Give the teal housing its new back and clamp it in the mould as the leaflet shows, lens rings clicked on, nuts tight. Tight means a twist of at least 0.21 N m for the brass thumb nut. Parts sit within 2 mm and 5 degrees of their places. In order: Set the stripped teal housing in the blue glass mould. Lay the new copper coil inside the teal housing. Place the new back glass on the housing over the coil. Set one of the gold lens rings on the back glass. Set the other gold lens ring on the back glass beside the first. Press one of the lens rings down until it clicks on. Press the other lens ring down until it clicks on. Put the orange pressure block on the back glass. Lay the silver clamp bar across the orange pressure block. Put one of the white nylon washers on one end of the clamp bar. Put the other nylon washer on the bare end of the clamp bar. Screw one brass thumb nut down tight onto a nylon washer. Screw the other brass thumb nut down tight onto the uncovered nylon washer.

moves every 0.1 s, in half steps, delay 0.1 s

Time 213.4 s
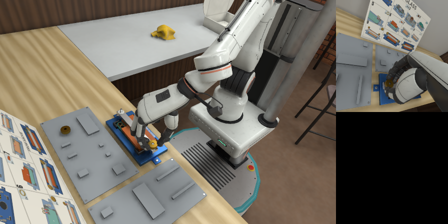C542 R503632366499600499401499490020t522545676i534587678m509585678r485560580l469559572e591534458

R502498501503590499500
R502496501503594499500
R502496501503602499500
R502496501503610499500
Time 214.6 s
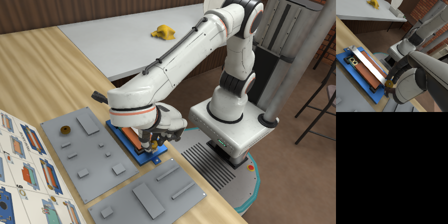C542 R504632366499600501557499582020t522543676i534585678m508584677r486561580l469559572e555548412

R501498503497592497500
R499498502497578497500
R501498503496556499500
R501498503496528499500
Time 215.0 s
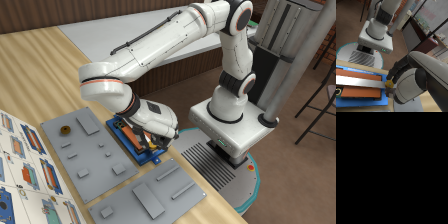C542 R504632366501600502596498527020t520543676i533585678m508584678r486561579l469559572e548548417

hold
hold
Rt504516496i499493498m500494498
R500496504496494499500t501507498i500497499m500497499
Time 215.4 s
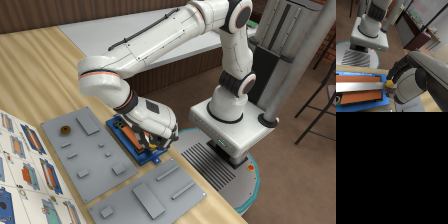C542 R504632366502600501599498515020t519543676i533585678m508585678r486561579l469559572e548547419

R500496504498474499500t500499500i500501500m500501500
R503498503498450499500t500499500
R504498501499424502500t500499500i500502500m500502500
R504498500500408500500t500499500i500503500m500502500
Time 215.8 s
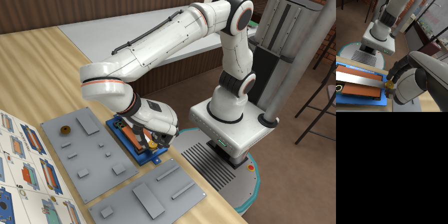C542 R504632366502600500594498534023t519541677i534586678m508586678r486561579l469559572e549548417

R503498499502398501500t499498500i500504500m500504500
R503500499502390501500t499498499
R502500501502388501500m500502500
R502498501502388501500t501500500i500502500m500503500r500498503l501498503
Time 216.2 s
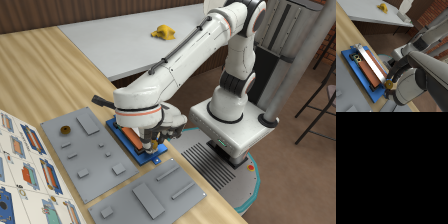C542 R504632366501600500537500593030t519538676i534590678m508590678r486561579l469559572e556547413

R500498500502386501500t502502501r500499505l500498505
R500498500502386501500i500502501r501496507l501496506
R499498502501388503500m501501500r501498508l500498507
R499498502499388502500t501501500i500501500r500499506l501500505
